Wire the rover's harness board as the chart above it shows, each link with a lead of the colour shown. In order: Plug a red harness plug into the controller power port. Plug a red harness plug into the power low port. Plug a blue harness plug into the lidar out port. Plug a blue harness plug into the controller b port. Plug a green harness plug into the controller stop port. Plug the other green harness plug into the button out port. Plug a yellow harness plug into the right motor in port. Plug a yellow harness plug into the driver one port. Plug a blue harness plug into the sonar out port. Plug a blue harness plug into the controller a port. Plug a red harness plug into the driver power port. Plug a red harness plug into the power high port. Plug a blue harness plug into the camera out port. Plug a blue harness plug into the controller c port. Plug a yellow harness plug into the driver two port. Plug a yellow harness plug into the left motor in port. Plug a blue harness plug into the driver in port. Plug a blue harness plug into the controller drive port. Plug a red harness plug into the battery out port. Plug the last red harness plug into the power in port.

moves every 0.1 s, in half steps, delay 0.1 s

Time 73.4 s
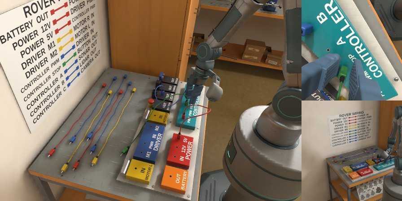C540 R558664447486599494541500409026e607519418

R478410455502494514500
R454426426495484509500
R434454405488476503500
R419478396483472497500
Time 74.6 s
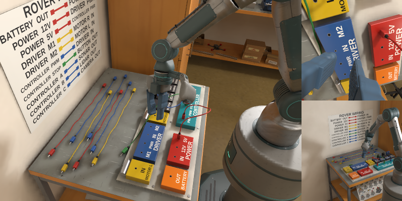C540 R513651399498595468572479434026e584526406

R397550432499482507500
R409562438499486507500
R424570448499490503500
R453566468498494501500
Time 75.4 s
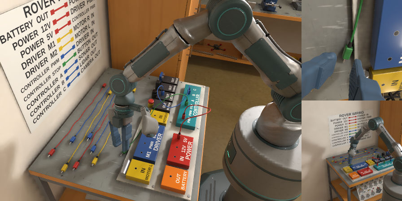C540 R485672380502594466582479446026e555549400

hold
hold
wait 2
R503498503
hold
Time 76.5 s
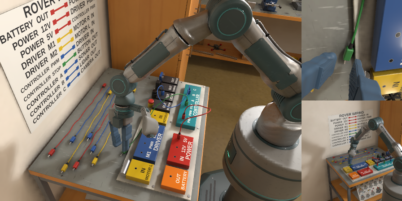C540 R485672381502594466582479446026e555549400

R501514502498500501500
R500512500
R501506502
R495500504
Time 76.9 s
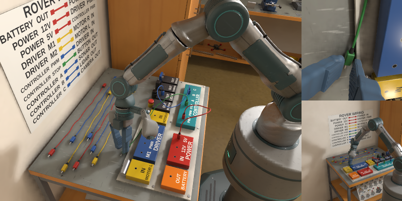C540 R485676381502594466582479446014e554551400

R489498509
R482498514
R479498516
R477498517
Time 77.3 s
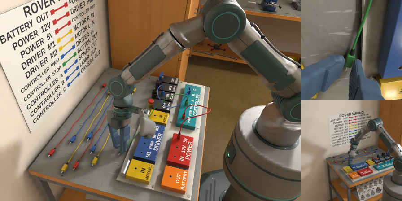C540 R482676383502594466582479446014e553553401

R481496515
R489490509
R497484503500502500512
R500480500497514497500
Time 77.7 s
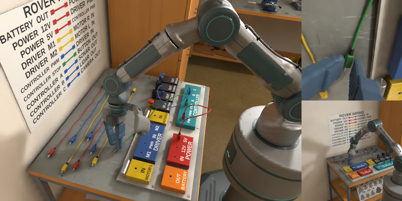C540 R478675386502594466582479446014e551555402

R502482499490528493500
R502480499485546487500
R500480500480560480500
R500478500476566476500
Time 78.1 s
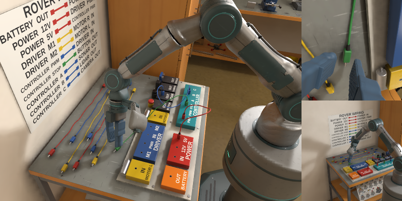C540 R478672385499592460568471433026e552553404

R503480501475566474500
R501482502474568472500
R501482502472568471500
R502484504471566469500
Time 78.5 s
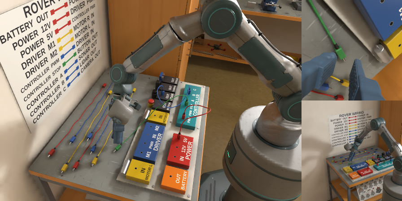C540 R478668385493584446521448417026e554552409

R502484504473562468500
R500486504472562467500
R502486505469562466500
R501488508468560464500
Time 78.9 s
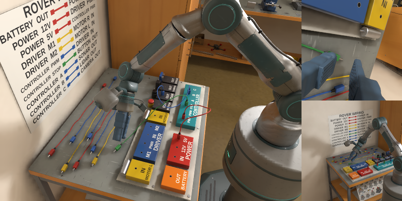C540 R478665386481573434462433436026e556551415

R502492510468558462500
R502498510467558460500
R502500510465556461500
R502504505465554461500
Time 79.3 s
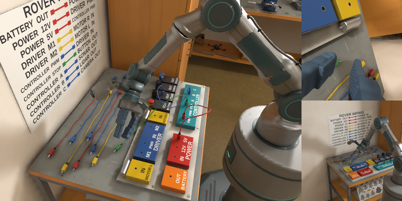C540 R478664388471564428427437473026e556551418

R501506506464554459500
R501508506464554459500
R501508506462552460500
R502510504463548462500
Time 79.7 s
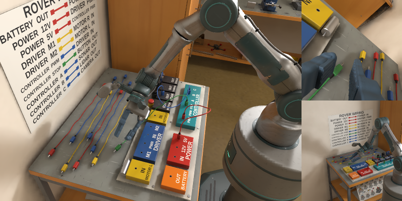C540 R478666389458553426410466527026e555554421

R500512504467542464500
R501512502474530472500
R500510500483520481500
R502504499491510491500
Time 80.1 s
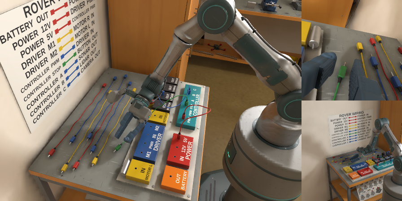C540 R478669390449547428417497556026e554556422

hold
hold
hold
hold
hold
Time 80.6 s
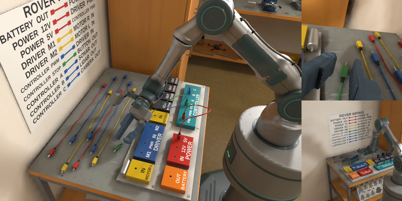C540 R478670390449547428419500558026e554556423

hold
R501496497
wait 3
R497506493500498500494
R492516486
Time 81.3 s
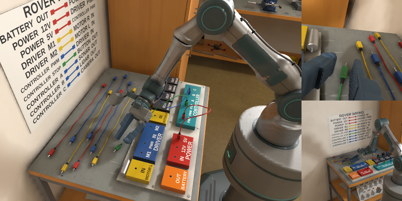C540 R477669390449547428419500558026e554556422

R490520483500498500500
R493518484500498500500
R498514490
R500514496
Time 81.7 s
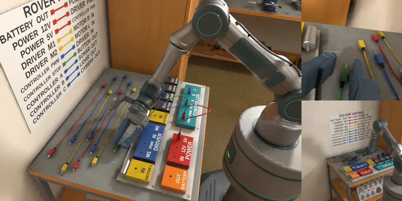C540 R475674386450547427418500557024e551560421

R504510498
R504506498
R504502500
hold
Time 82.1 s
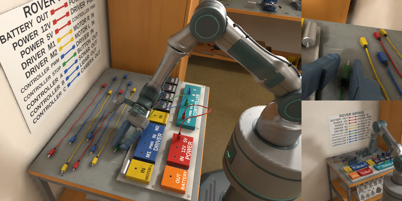C540 R475676386450547427418500557020e550562421

hold
R502498499500500500480
hold
hold
hold
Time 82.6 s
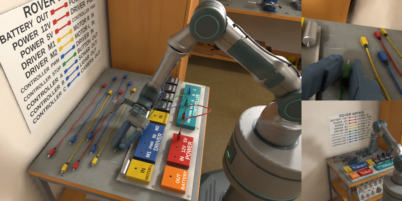C540 R476676386450547427418500557012e549562421

R500496500
R503484501
R503470501
R507460506
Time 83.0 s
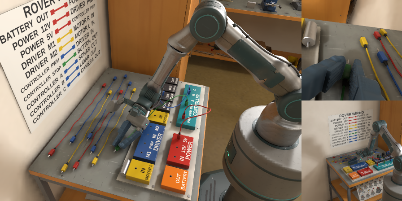C540 R476675386450547427418500557012e551560421

R508460508
R505472506
hold
hold
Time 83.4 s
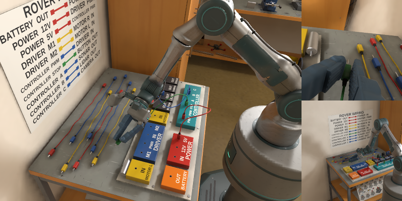C540 R477668388450547427418500557012e554556421

hold
R507472510503496503500
R513446520510494502500
R520426530522486501500
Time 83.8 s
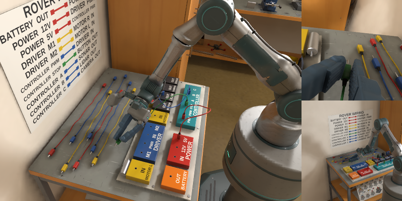C540 R477665389451548427417498555012e557551421

R525418537534476498500
R525418546546472495500
R525424552555474495500
R525432557560478497500
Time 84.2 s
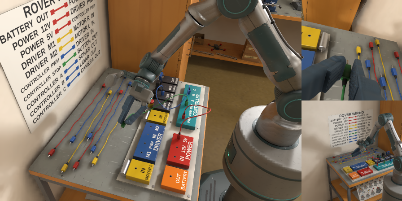C540 R482649398463567436409487539012e572536417

R525438561562482497500
R525446570565486498500
R526454574565488499500
R533462575564490500500
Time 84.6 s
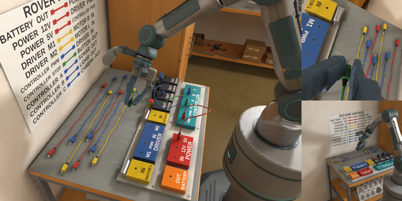C540 R488637412470590468405475519012e585526410

R542468575564492500500
R550474574562490501500
R559482572559488500500
R565492567555486500500
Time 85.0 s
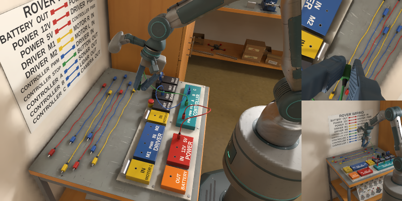C540 R496631425470596502404470502012e594521406

R570502563550484500500
R571524556545480498500
R566546550539476494500
R552572538530472489500
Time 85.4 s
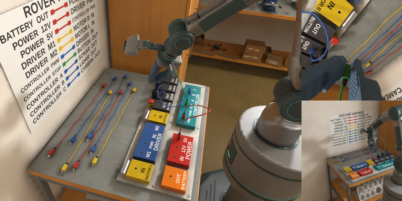C540 R510632439468589532406474480011e604518403

R538590527522470486500
R524600514514472483500
R516598506506474484500
R510580502501482487500
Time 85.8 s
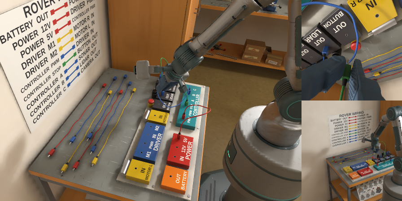C540 R518653445469586540412490454011e592523407

R509556500498492490500
R505528498
hold
hold
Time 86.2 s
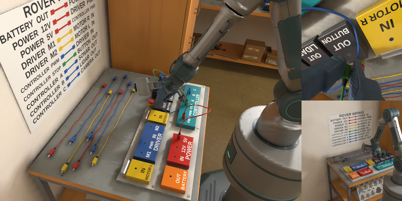C540 R519664445472588538414495449011e585526409

hold
hold
hold
hold
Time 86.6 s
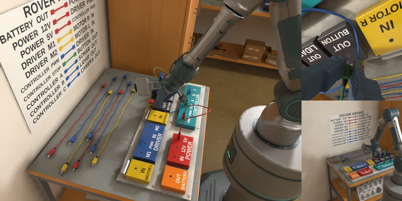C540 R519664445472588538414494449011e585526409

R500500500502500499500
R501504502
R501506502
R500508500
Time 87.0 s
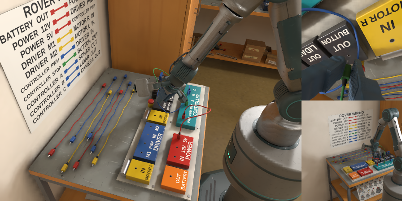C540 R519665445473588538414495449011e584527409

R500508500502500499500
R500508500
R502508499
R502508499
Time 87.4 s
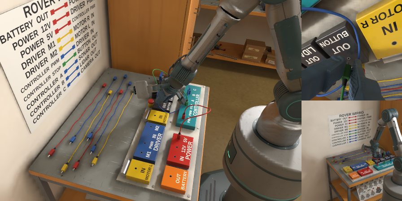C540 R519666445473588539414496449011e582528409

R502508499
R502510499
R502510499494500496500
R504508498486500493500
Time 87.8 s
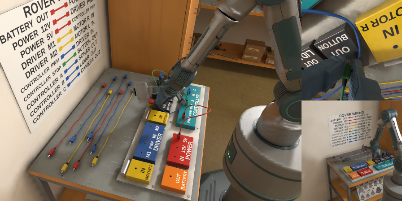C540 R519668445473588539414496449011e581529409

R503504497481498491500
R505504496480498489500
R505504496479498487500
R505506496476500486500
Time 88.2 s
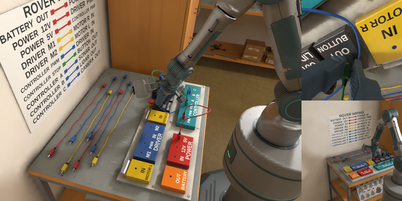C540 R519669445480594528414496449012e581529413

R504506494476500486500
R504508494477498488500
R504510494483498492500
R503514497
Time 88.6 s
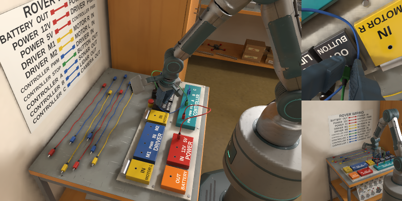C540 R519669444487598515414496449011e581530416

R501518497
R501520497
hold
R502512499
